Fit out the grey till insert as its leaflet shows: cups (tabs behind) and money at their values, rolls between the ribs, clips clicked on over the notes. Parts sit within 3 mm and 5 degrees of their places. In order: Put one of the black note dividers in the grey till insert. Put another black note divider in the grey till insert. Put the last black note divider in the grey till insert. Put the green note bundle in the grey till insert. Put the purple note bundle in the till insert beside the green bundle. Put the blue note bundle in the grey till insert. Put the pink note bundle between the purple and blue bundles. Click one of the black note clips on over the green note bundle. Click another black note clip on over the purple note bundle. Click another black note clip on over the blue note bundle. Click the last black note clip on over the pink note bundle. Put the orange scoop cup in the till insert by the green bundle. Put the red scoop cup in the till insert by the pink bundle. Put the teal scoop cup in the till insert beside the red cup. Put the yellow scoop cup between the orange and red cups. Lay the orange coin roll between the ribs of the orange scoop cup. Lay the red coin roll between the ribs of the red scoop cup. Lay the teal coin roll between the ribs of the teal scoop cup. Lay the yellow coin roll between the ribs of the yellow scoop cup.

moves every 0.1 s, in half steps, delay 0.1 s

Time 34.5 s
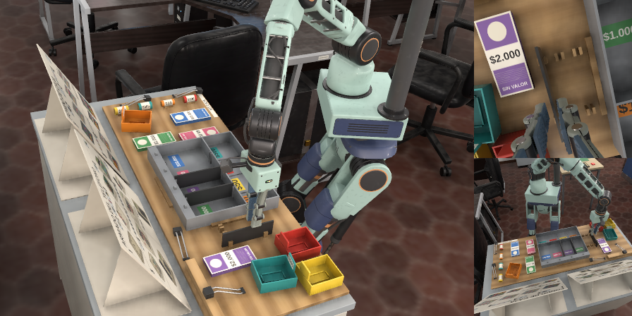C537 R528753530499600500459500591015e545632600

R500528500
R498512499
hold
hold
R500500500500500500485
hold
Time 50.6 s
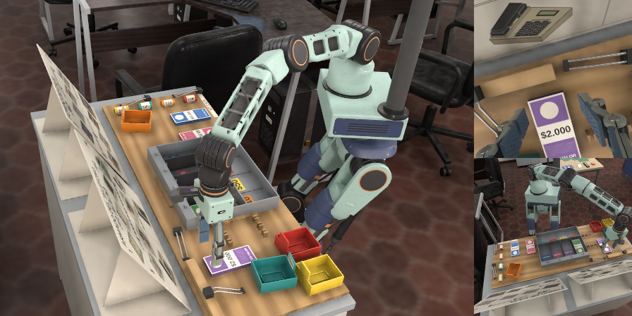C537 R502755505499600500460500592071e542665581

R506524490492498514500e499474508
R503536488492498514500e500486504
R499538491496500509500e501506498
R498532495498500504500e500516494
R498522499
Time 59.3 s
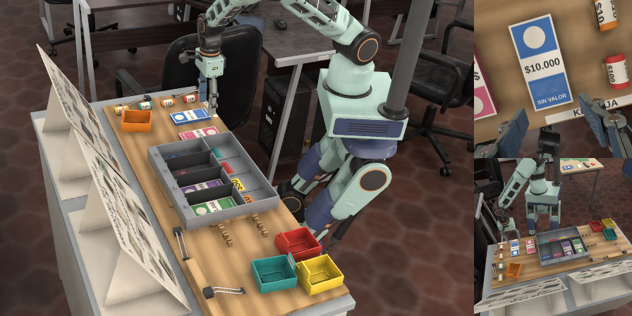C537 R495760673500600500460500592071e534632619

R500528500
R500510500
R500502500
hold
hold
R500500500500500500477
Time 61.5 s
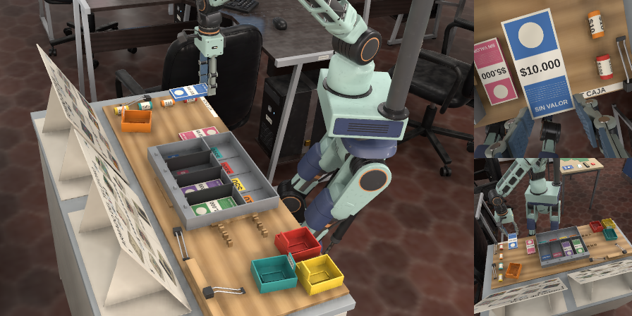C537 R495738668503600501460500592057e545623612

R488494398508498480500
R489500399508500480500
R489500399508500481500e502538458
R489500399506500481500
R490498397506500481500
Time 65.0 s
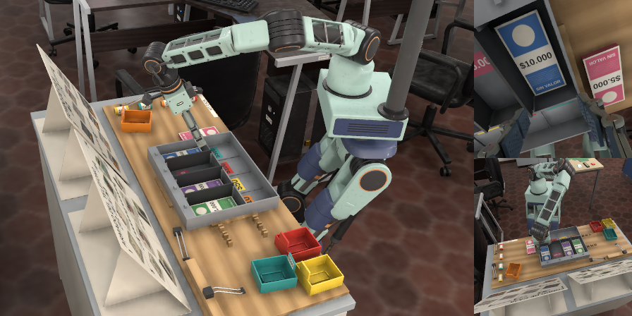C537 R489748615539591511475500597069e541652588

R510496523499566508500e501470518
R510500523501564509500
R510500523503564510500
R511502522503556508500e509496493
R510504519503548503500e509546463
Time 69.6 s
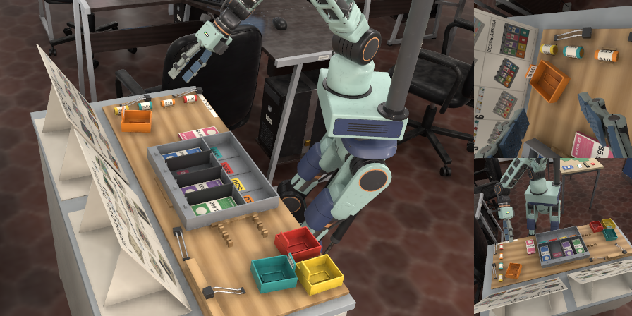C537 R475727665437577488551552569071e552616615

R530492592499564497500e550450568
R530490581493568497500e548460558
R527490567488572497500e542470550
R526494547484574498500e534478540
R528498527480576496500
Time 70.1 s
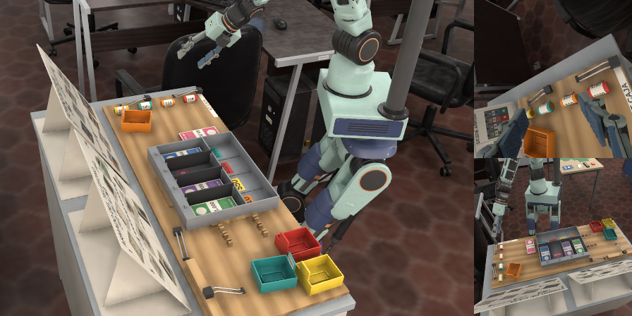C537 R483725688441578523581553525071e564604633

R530506499474574494500
R530512473470570494500
R532514453469564492500
R533514434466558488500
R532512420467552486500
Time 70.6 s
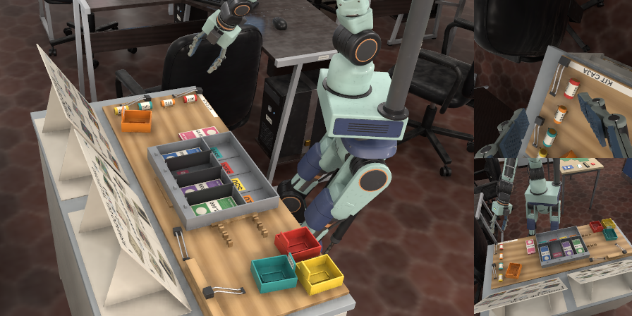C537 R491727686467588534577546455071e569601639

R532510411467546486500
R531504407467540485500
R529498413469534485500e503498510
R524496419473526487500e504498512
R520494430477520488500e501500507
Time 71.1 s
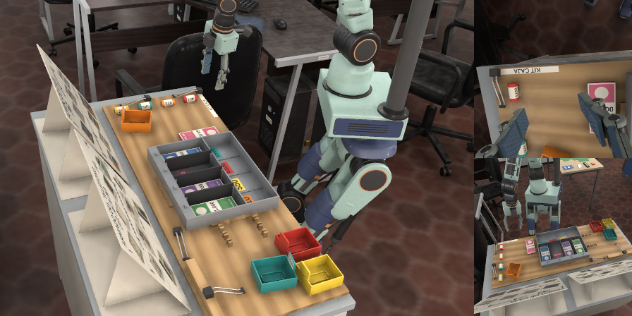C537 R500729662490598515553518417071e570600640

R515492441480516490500e500500504
R512492455486512492500e500500504
R509496473491508494500
R505498489
R502500496498500499500
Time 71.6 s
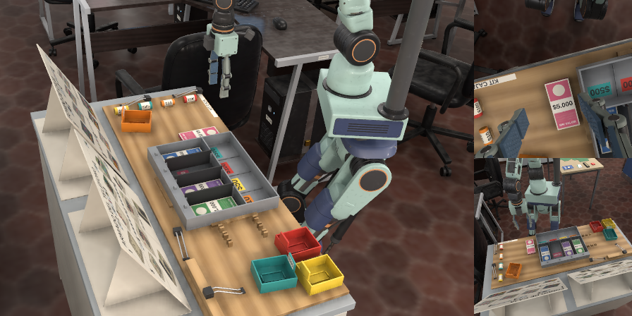C537 R504727648499600501541501409071e571600641

R500500500
hold
hold
hold
hold
R500508500e497508501
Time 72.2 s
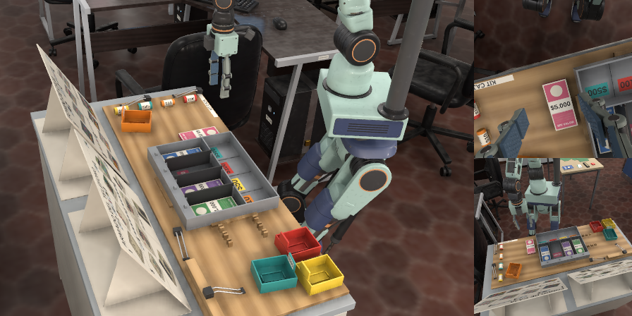C537 R504727647499600500541500409071e571600642

R500524500e497524501
R500540500e498538499
R500548500e494544498
R500550500e492544499
R500544500e496542500
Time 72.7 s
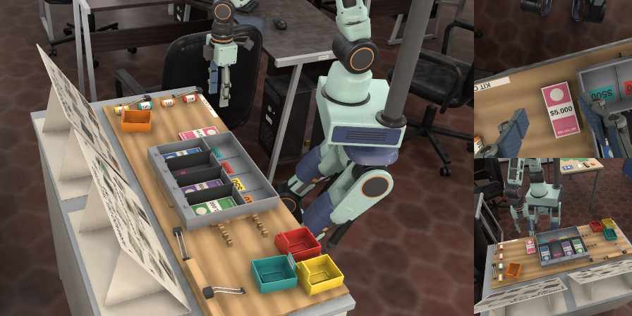C537 R504736647499600500541500409071e570607641

R500536500e502538501
R500536500e502540501
R500540500e500542500
R500540500e500542500
R500532500e506538502
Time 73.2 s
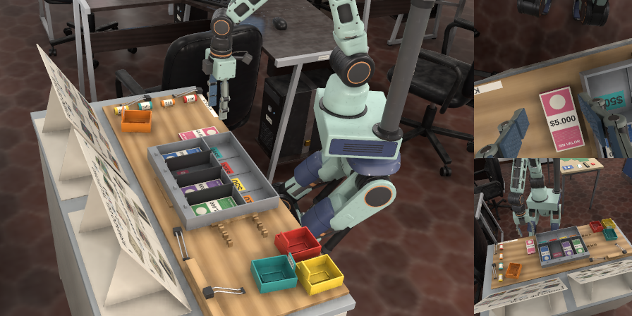C537 R504747647499600500541500409071e570618641

R500518500e508528501
hold
hold
R500500500
hold
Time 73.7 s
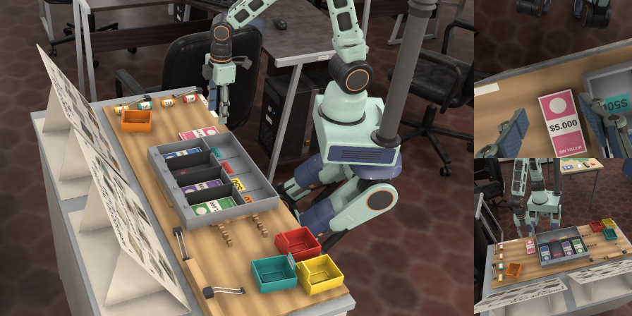C537 R504750647499600500541500409071e571624642

hold
R500510500
R501524503
R501538503
R501550503
R502550501
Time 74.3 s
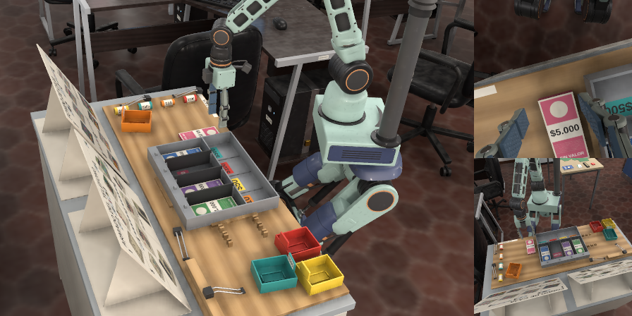C537 R504755648499600500541500409071e568625641

R500546500
R500532500
R500518500500500500500
hold
hold
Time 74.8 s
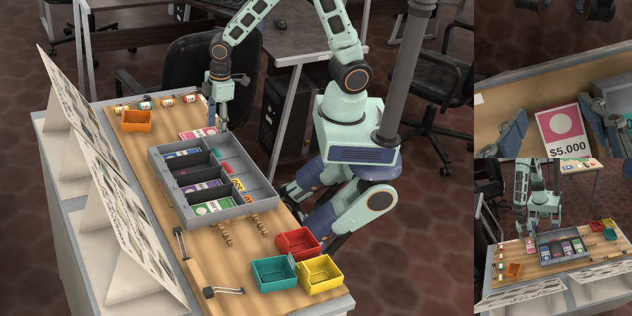C537 R504765648500600500542500409071e560629640

R500500500500500500477
hold
hold
hold
hold
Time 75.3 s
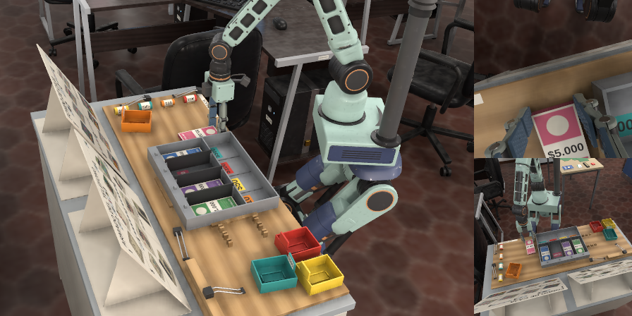C537 R504766648500600500542500409057e560629640

hold
hold
hold
R500480500
R500456500
R500424500
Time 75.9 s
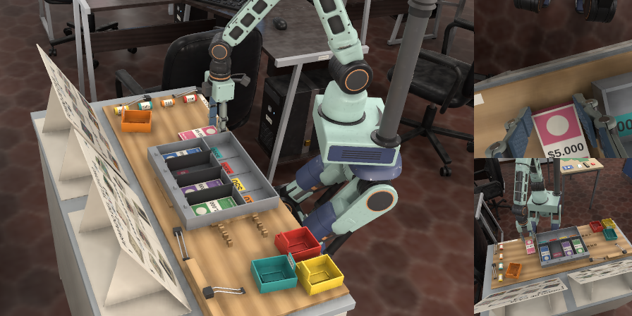C537 R504764648500600500542500409057e561628640

R499406497500496500500
R495400487502482496500
R493414475502464494500
R486442464505448493500
R485470457506436491500
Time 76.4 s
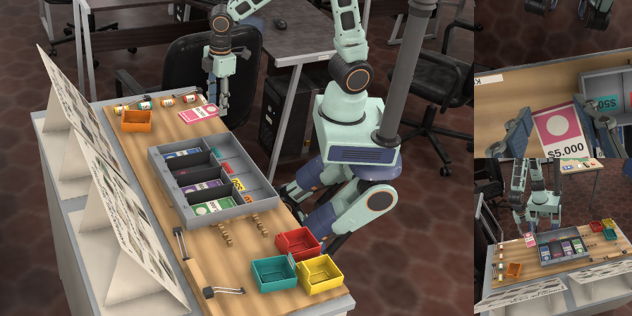C537 R503741645501600501554500416057e575622642

R482490454507432492500
R480498453509432495500
R482500454508432497500
R484500455508432497500
R483498456507432499500
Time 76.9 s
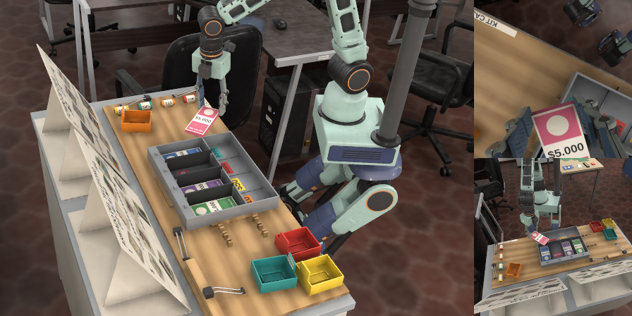C537 R498737633504599511593500464057e571624638

R482500454508432501500
R482500454508432501500
R482500454508434501500
R481498456507432503500
R481498456507432505500
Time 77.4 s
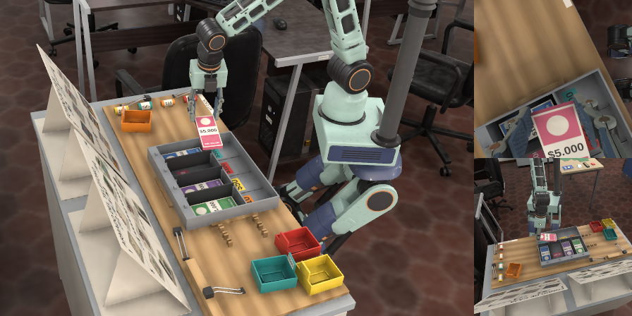C537 R493737621495598519596500528057e569625633

R482498454506434507500
R482500454508432507500
R482500454506432507500
R480498453503432508500
R482498454503432510500
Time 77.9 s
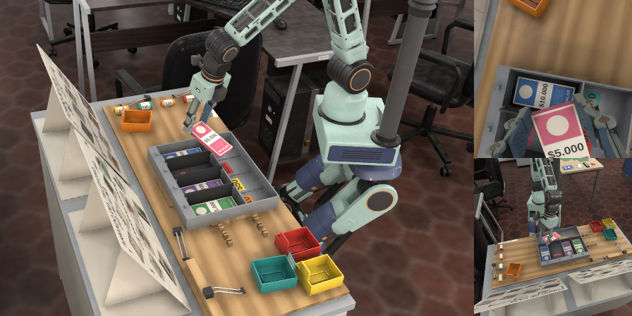C537 R488736608477596517559500580057e571625632

R482498454503432510500
R482498454501432509500
R482500454501432509500
R482500454498434510500
R484502455496436509500
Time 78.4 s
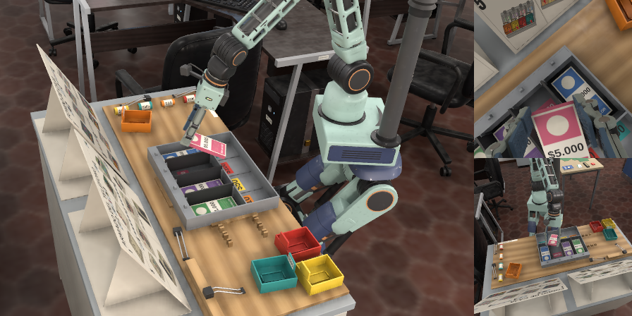C537 R483736595462593500498500600057e572624634

R488508467497450507500
R492510477498466506500
R496506488499484502500
hold
hold
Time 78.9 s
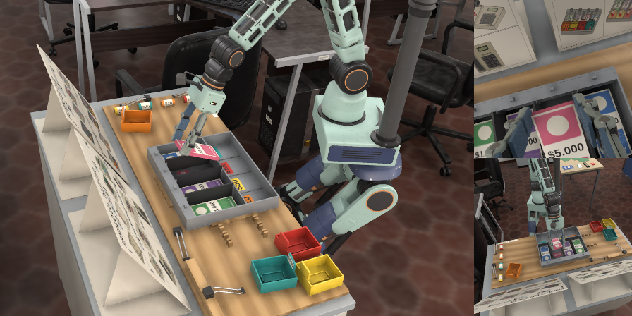C537 R480738587460590483459500591057e569625638

R500500500500500500500
R500502500
R499512502498502499500
R497526503496506498500
R497542501
R500550500
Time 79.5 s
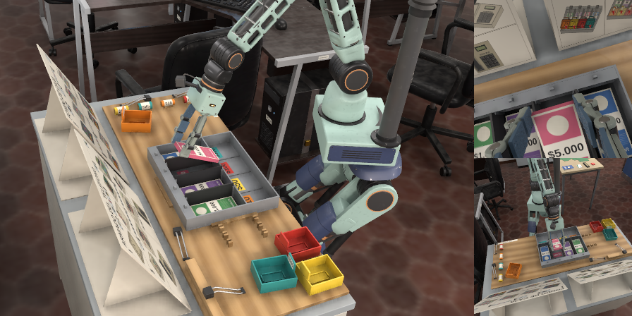C537 R480741587461590482461501592057e567626637

R500544500
R500536500
R500524500
R502512501
R502504501
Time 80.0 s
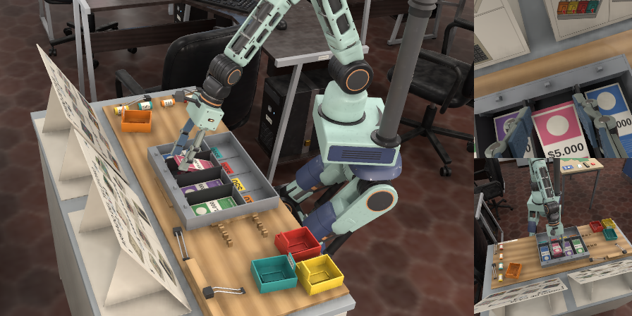C537 R479752587461590482462502592057e561629634

hold
hold
R500500500500500500511
hold
hold
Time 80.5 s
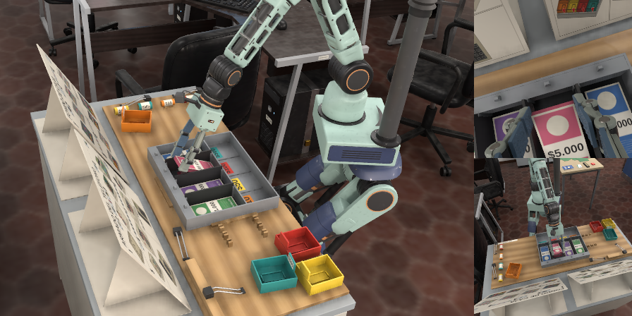C537 R480752587461590482462501592059e561629634

hold
R499492497500504500500
R500476489501510498500
R501472470502524494466
R504480443505544489500e498512445
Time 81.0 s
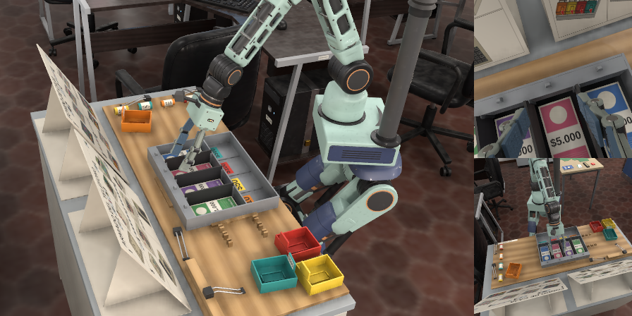C537 R480750586461590484465502594068e562628633

R503494424505560483500e481528425
R503504419503566482500
R505510418500564483500
R505510420498564484500
R505510420495564485500
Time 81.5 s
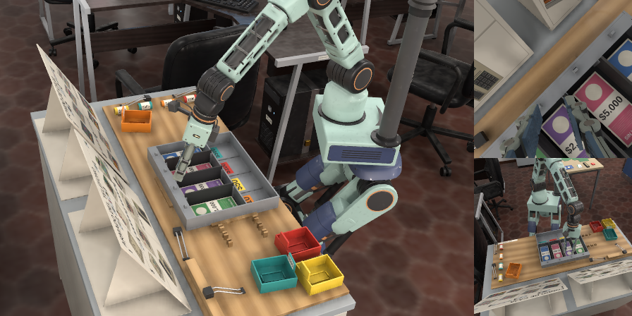C537 R480748567472596504518501598034e558637613

R503510419493564486500
R503510417491564485500
R503510419488564487500
R503508419487564488500
R503508417485564490500
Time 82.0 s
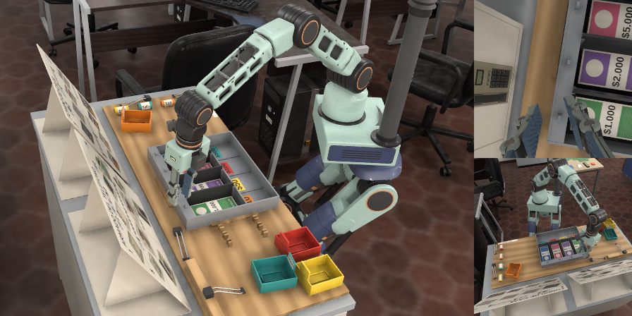C537 R481750545491599510571500570034e549655596

R502508432487552495500
R501504449489540495500
R502502468493524497500
R498502488
hold
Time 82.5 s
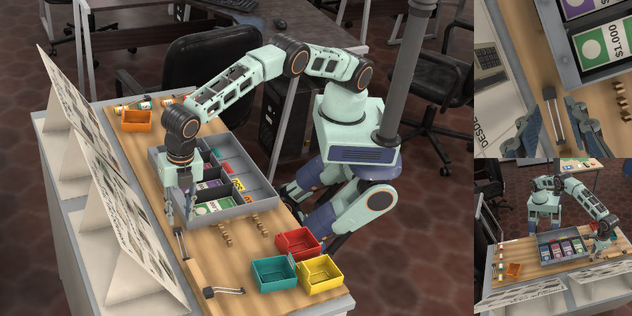C537 R482752529500600502594499533034e544670588

hold
hold
hold
R497510501499504502500
R497520503499506502500
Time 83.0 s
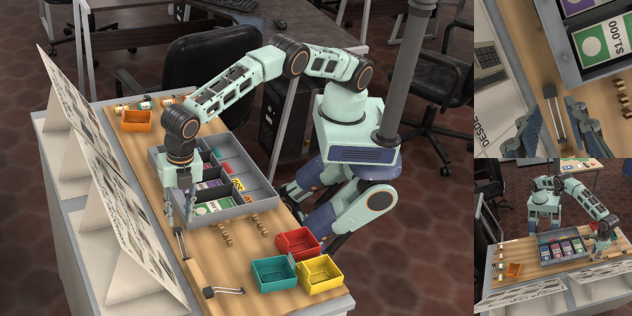C537 R482752528500600501594500533034e544670588

R497532501500504500500
R497540501
R497542501
R499534502
R500522500
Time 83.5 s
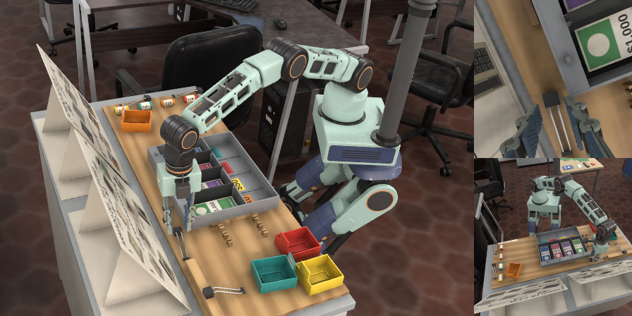C537 R481761529500600501595500530034e543672588

R500508500
hold
R500500500
hold
R500500500500500500478
hold
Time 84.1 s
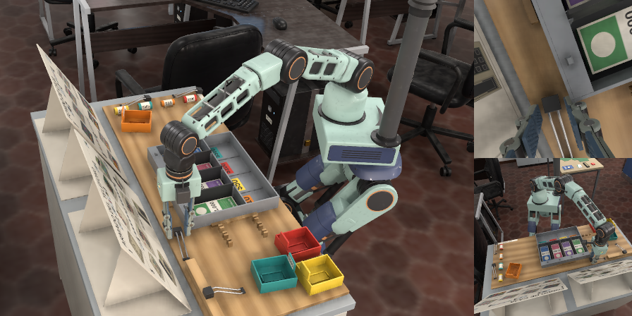C537 R481764529499600501595500530034e543673587

hold
hold
hold
hold
hold
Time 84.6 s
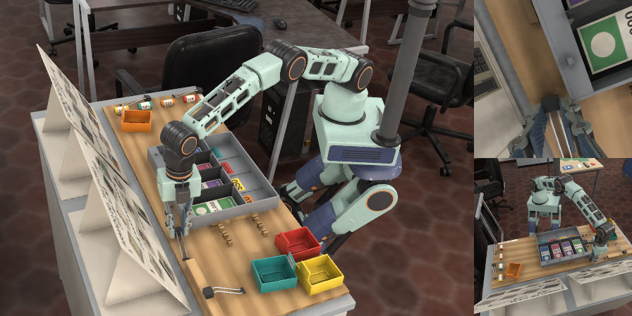C537 R481764529499600501595500530021e543673587

hold
R501482498
R500462500500498500500
R502436505502488501500
R504424510504474502500
R508436516507456503500
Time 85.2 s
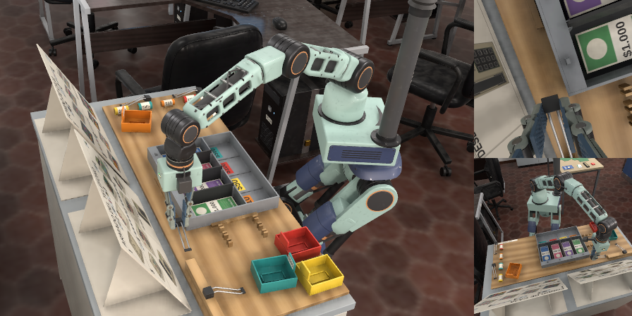C537 R482754530499600501593501536021e544670588

R510462523509442504500
R509482525510436506500
R507488525508436507500
R509492525508436507500
R507496525505436509500
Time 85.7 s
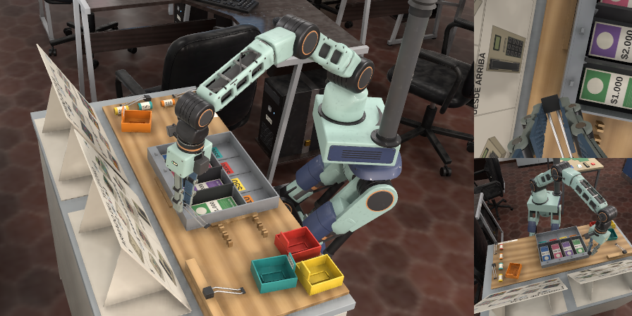C537 R484746536490599506559501580021e549658593

R508498523505436509500
R510498523504436510500
R510502523503436510500e512456546
R509504525501436509500
R507506525499438508500
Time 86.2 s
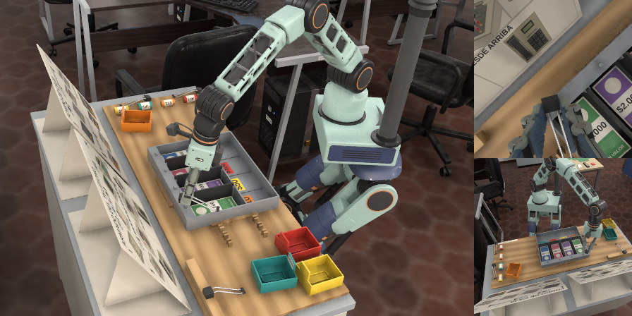C537 R487746542478598501502500600021e554646602

R509510521499440508500
R507514516497454507500
R504518510498470504500
R502512505499484502500
hold
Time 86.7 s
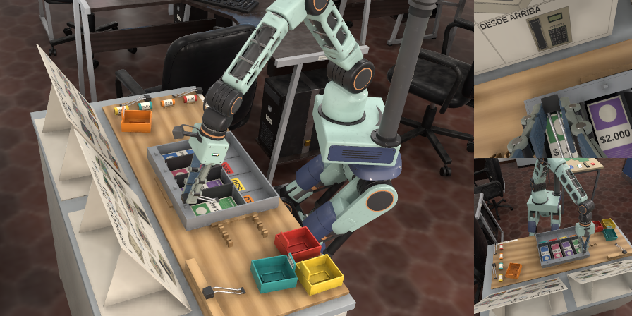C537 R488749547474596489460499592021e555639612

hold
hold
R498510499
R497520501
R498520499
R500516500
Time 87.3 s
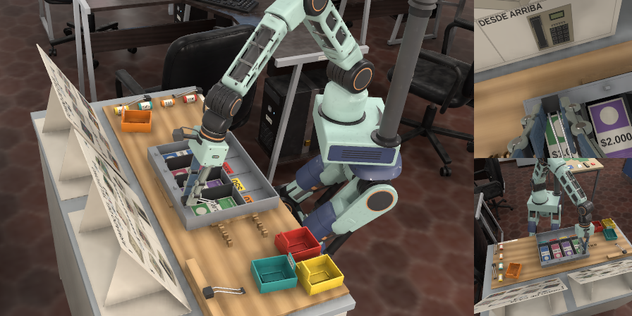C537 R488751547474596489459500591021e554640612

R500516500
R500518500
R500518500
R500520500
R500524500
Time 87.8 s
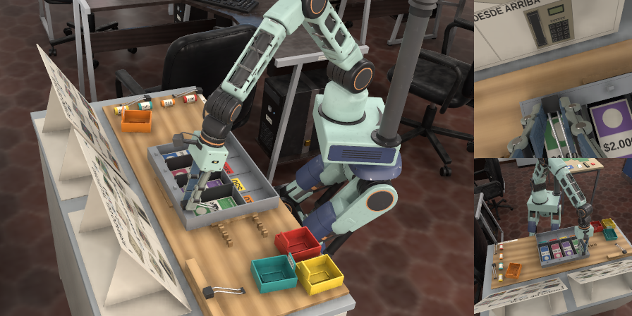C537 R488755547473596488459500591021e553641611

hold
R500514500502500496500
R500506500
R500502500
R500498500
